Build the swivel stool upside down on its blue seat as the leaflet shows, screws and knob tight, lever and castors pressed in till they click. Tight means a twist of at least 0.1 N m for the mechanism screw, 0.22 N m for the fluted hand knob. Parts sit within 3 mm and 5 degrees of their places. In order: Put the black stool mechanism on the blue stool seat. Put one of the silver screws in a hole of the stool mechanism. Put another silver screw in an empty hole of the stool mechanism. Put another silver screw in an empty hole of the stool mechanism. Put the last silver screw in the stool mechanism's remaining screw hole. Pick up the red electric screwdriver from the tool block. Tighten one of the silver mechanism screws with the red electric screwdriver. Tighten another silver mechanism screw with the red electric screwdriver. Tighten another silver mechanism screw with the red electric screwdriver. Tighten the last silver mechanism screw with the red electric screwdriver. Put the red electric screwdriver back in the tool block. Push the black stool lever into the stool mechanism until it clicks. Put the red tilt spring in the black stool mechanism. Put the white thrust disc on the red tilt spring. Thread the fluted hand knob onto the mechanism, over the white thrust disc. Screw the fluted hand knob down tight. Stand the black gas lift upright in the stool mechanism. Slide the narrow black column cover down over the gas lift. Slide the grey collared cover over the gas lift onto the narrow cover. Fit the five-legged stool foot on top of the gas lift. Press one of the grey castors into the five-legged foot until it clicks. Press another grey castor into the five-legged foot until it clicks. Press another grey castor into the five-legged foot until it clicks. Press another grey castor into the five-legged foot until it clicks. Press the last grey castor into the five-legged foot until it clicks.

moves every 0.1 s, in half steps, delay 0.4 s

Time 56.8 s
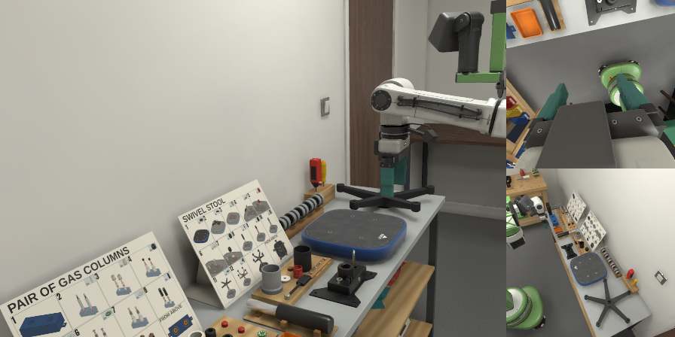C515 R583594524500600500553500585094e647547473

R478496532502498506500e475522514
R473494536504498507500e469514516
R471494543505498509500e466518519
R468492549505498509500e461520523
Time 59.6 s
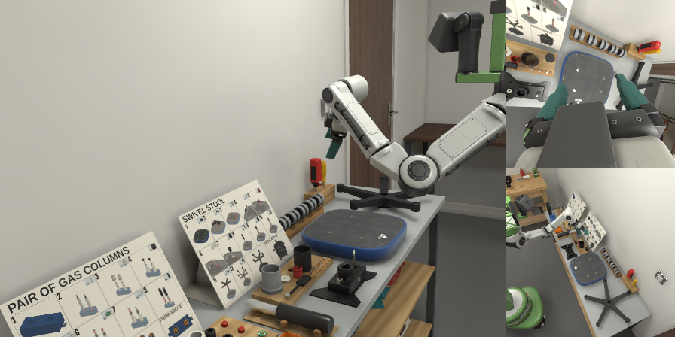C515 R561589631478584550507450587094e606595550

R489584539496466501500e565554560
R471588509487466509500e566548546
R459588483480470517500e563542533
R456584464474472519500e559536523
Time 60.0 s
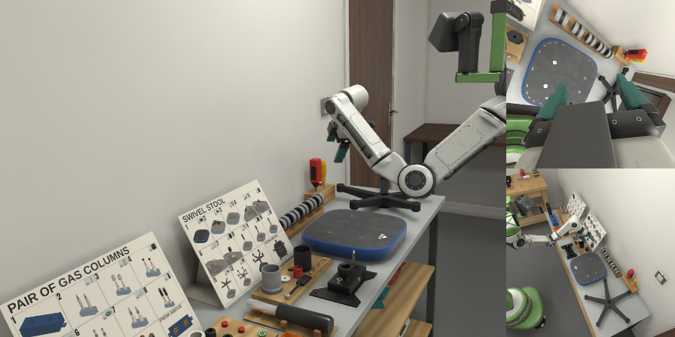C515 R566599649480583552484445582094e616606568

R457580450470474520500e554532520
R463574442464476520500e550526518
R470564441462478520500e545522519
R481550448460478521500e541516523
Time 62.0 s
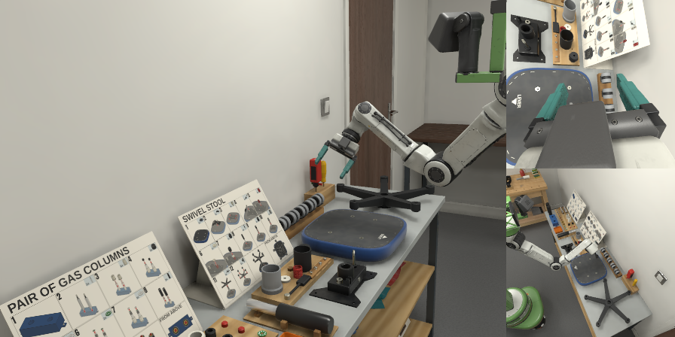C515 R563611652445575464417452527094e651604620

R528496523523486480500e529452546
R520500517520494480500e524454540
R512504511517502480500e520454536
R507510505513508481500e519456531
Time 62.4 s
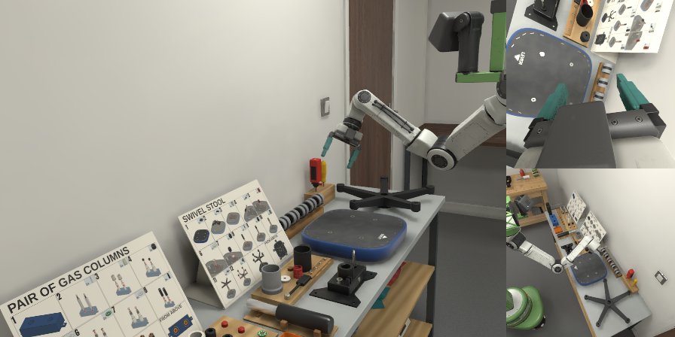C515 R571608659458586472410456499094e659594632

R504518502510514484500e518460527
R502524499507520486500e514464522
R502528496504524486500e514466519
R506530495502524487500e513468518
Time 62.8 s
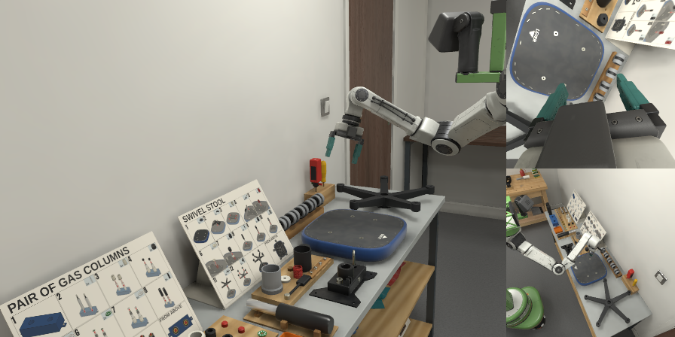C515 R574608662472595483405471492094e663584639

R509532495502526487500e513470515
R511534498502526490500e512472514
R513534497502524490500e512472514
R518534500502524490500e512474514
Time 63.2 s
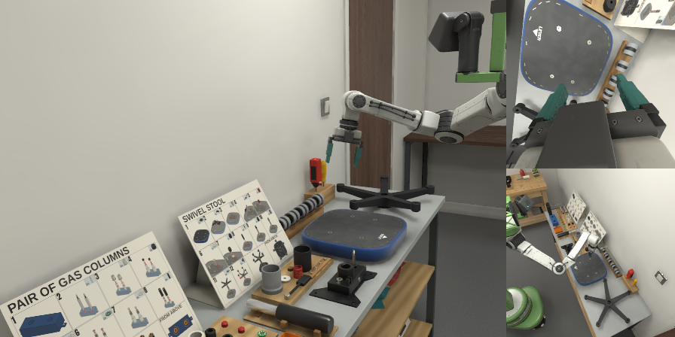C515 R575614661481598490402481505094e666577644

R521532500502524490500e512476511
R523532502501522492500e511478509
R523530502501520492500e509480508
R524528503502518493500e509482508
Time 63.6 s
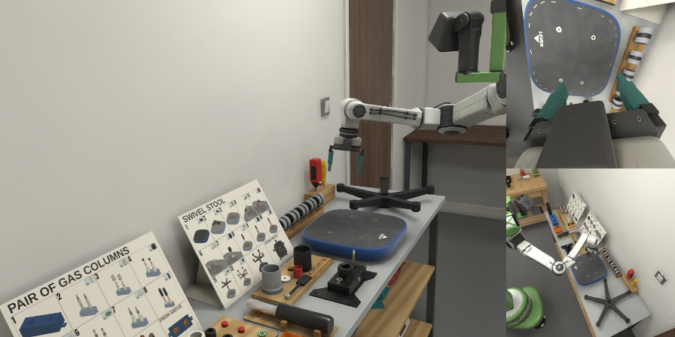C515 R577621661488599495403489523094e669571647

R522524504502518493500e511482506
R522522504502516493500e510484505
R522520504500514494500e507486505
R520518504502512496500e507486505
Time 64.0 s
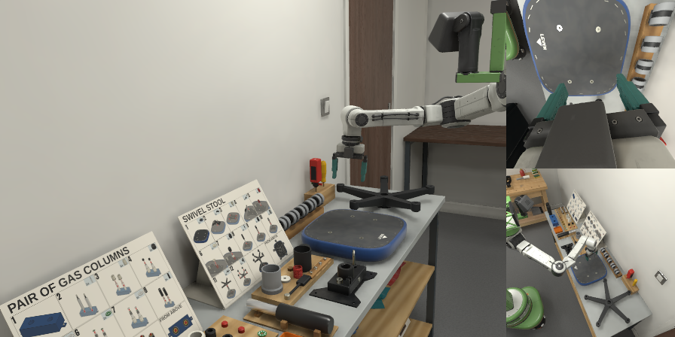C515 R582628661493600497408495538094e671567648

R517514504502510496500e505490503
R513512502502508496500e504492502
R511508501500506497500e504494502
R508506501499506498500e504496502
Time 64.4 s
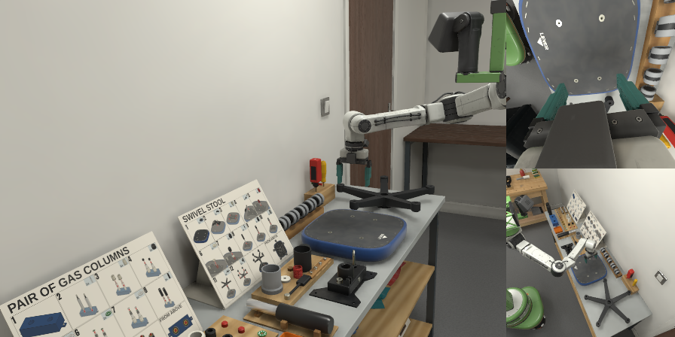C515 R587633662497600499412498548094e673564649

R506502500
hold
hold
R500500500
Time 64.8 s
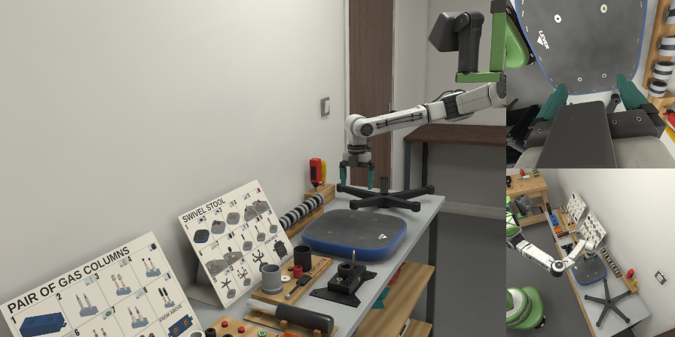C515 R589635663500600500415500553094e673562650

hold
R495504478
R483510438
R474516406
R473520399502500499500e474520491
R473520399e468518491
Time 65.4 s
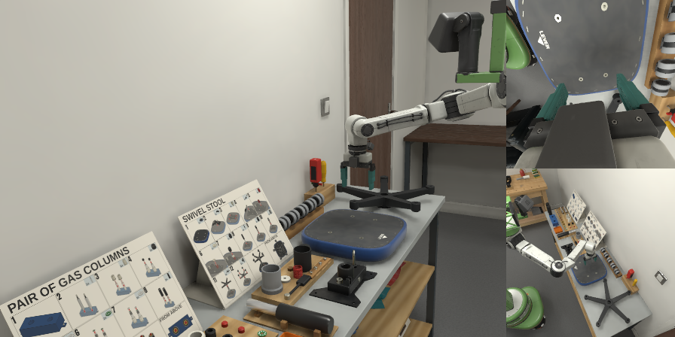C515 R590636663500600499416500554094e674563650

R473518399
R472518397
R472518397
R473518399
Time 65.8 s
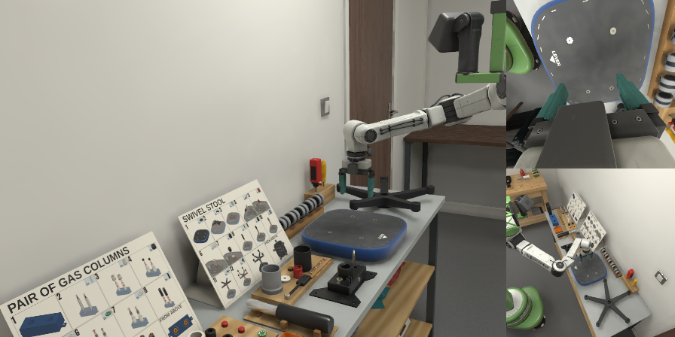C515 R584640641500600500416500554094e668567648

R473518399e451524476
R473518399e447522475
R472518400e445524470
R473520399e443528465
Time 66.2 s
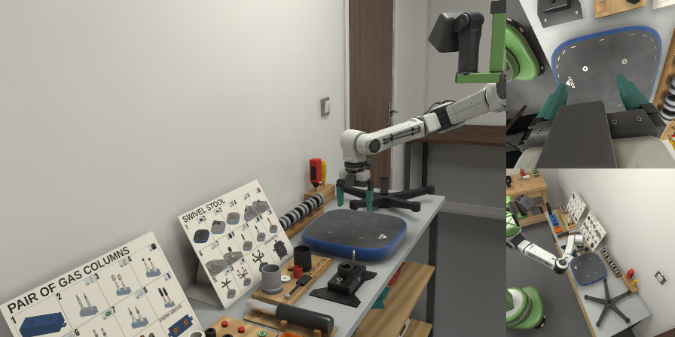C515 R579643622500600500416500554094e659574644

R473520399e442528460
R472524400e441528456
R469526403e440528452
R467532407e440528446
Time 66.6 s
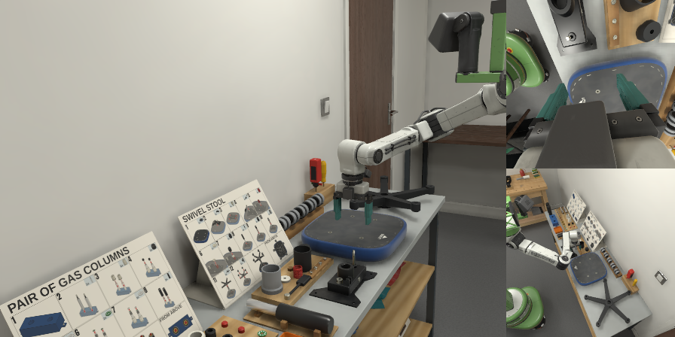C515 R572647601500600500416500554094e647579638

R467540410e443528441
R472534431
R487518464
R496502493
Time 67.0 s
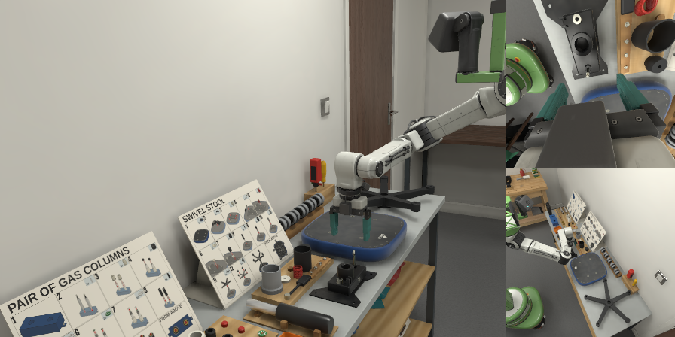C515 R565654578501600500416500554094e634584627

hold
hold
hold
hold
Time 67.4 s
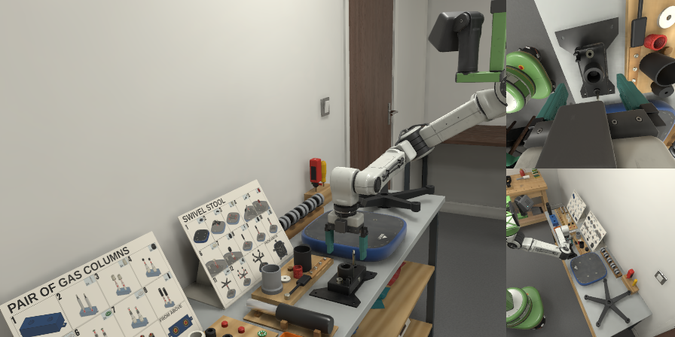C515 R562659569501600500416500554094e629587621

R497542505500498500500
R495580510
R497580508
R500556506
R500544503e501512489
R500540500e499510490
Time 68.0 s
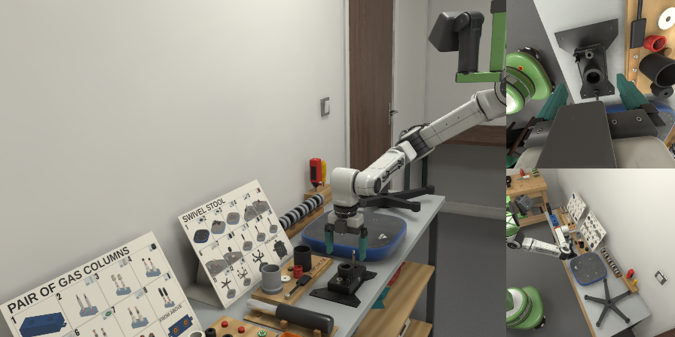C515 R561667570501600500415501553094e629590619

R500538500
R502534499
R502522499
hold
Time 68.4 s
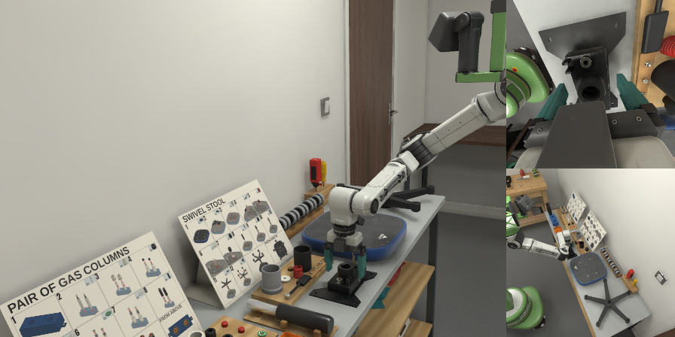C515 R561676570501600500415500553094e629594615

hold
R500498500500500500460
R498498501500500500460
R498498501500500500460
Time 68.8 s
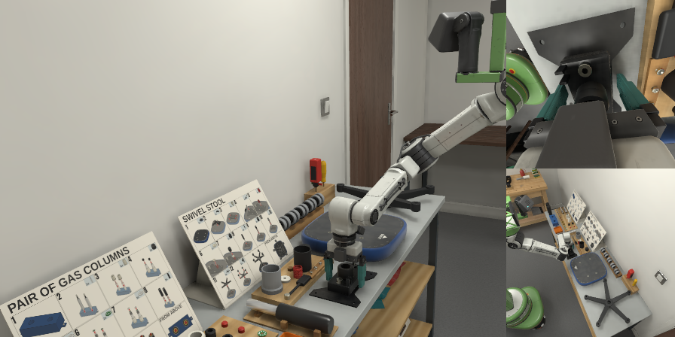C515 R561682570500600500415500553094e629596613

R500500500
hold
R502500499500500500460
R500498500500500500460
R501498502501500502460
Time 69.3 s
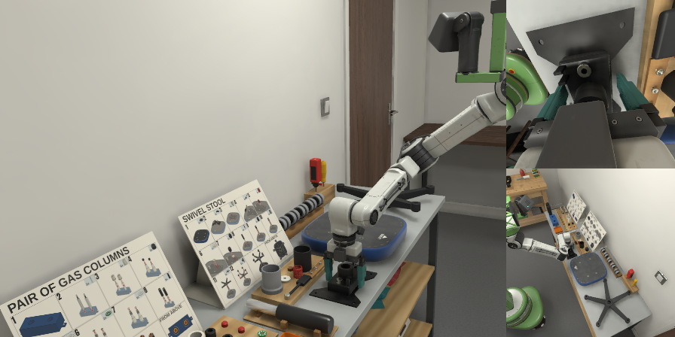C515 R561682570500600500415500553086e629596614

R501498502500500500490
R500498500500500500490
R500498500500500500490
hold
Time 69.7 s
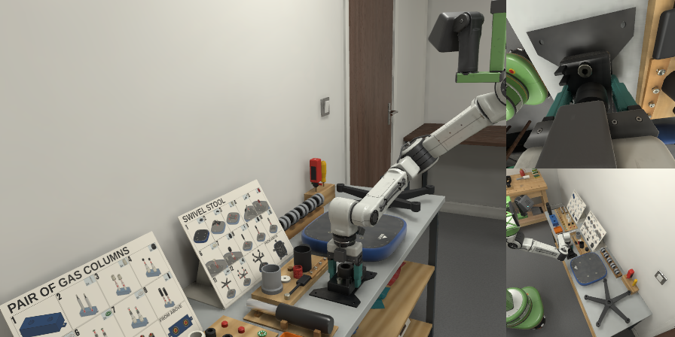C515 R561682570500600500415500553070e630596613

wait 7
R498496501
hold
hold
R500466500
R500434500
R498406504e497462534
R503392510e500456540
R513400536e516458549
R525424563e537466555
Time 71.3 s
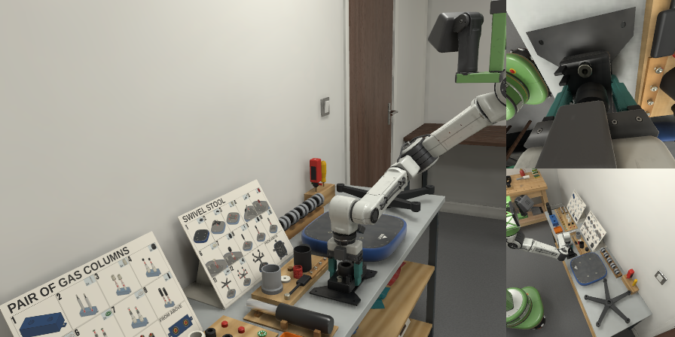C515 R561677571500600500415500553070e630594616

R533456585e552472558
R537478592e561478553
R540488595e565480547
R541492597e563480543
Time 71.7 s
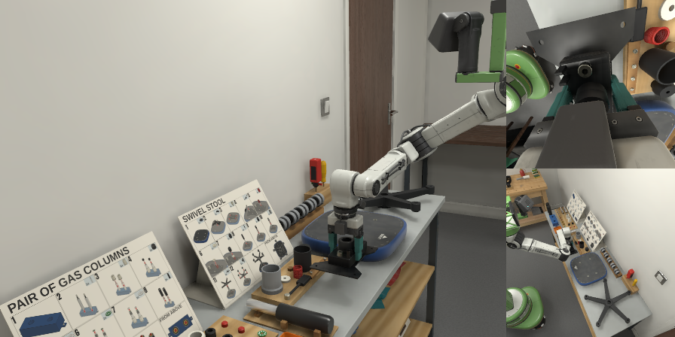C515 R564659578500600500415500553070e634587625

R541492597e562478539
R538492596e561478534
R540490595e559476531
R540492598e556476528
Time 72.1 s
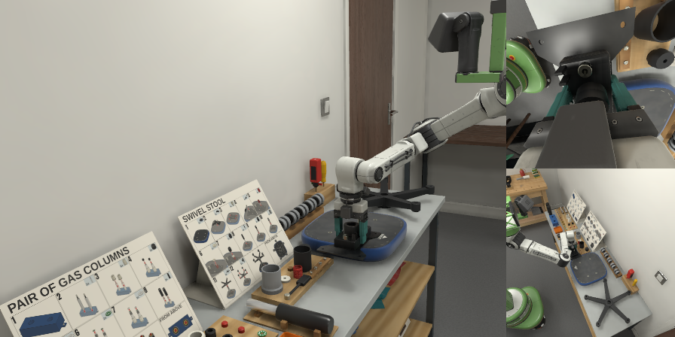C515 R572657597500600500415500553070e648583635

R541492597e555474524
R540492598e550474521
R538492596e547476518
R537496592e541480514
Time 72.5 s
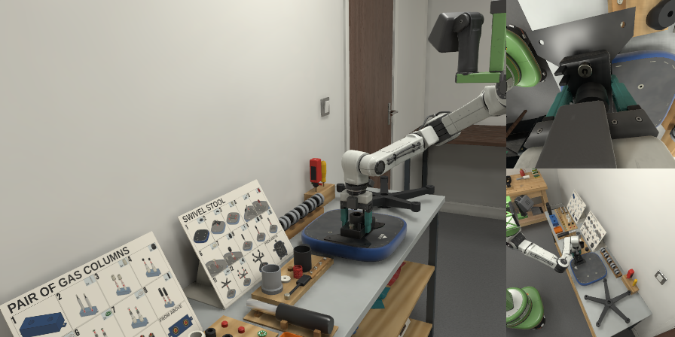C515 R580657618500600499415500553070e661579642

R530504577e528488508
R520516560e514496504
R511526543e502506499
R507530533e496510495
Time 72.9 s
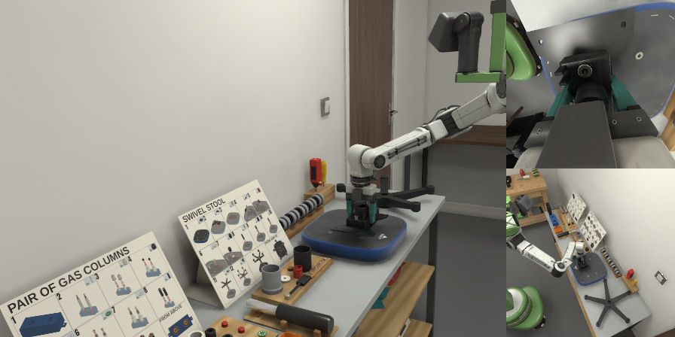C515 R588657638500600500415500553070e671575645

R502518517e495506497
R500502506e497500500
Re498496501
hold
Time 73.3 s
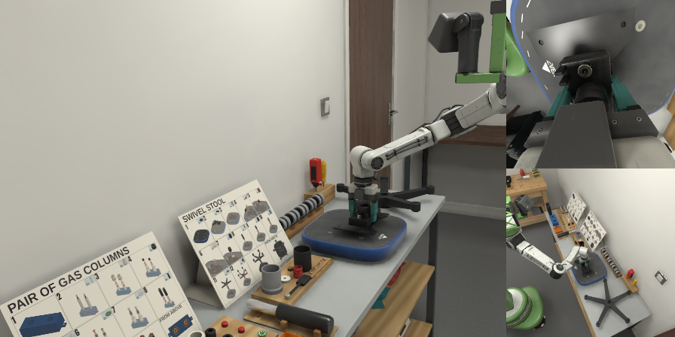C515 R592663648500600499415500553070e673576645

hold
R484494509
R469496519
R461498523
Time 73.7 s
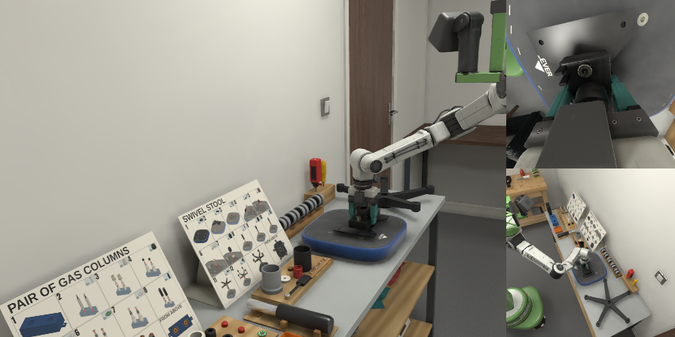C515 R592665649500600500415500553070e672576644

R469500519
R482500513
R494504505
R500504500
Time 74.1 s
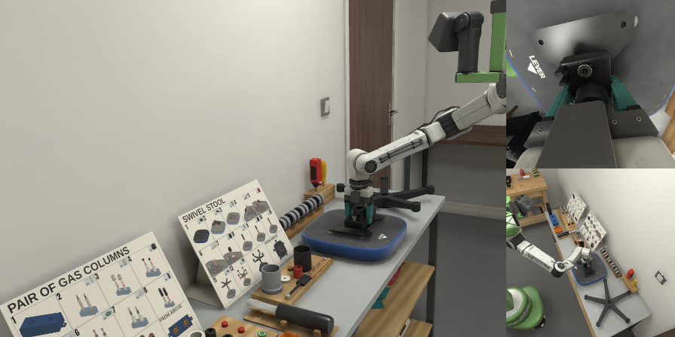C515 R586666652500600499415501553070e667577644

R502504499
hold
hold
R500494500
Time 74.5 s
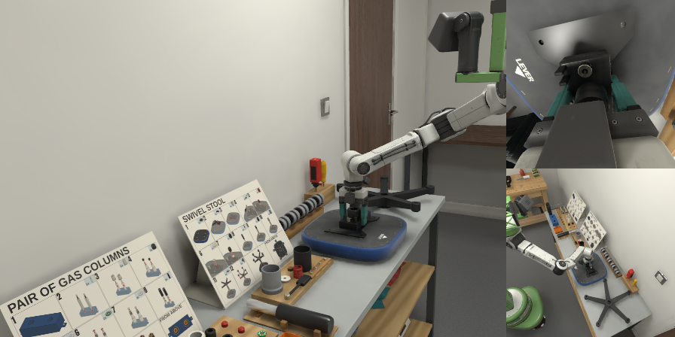C515 R584668654500600500415500553070e663578643

hold
hold
R500500500498500501524
hold
hold
R500500500500500500500
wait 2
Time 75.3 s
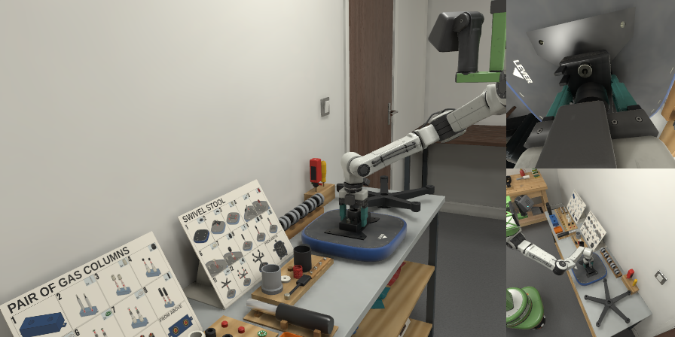C515 R584668654500600500416500554070e663578642

hold
R502500499
hold
hold
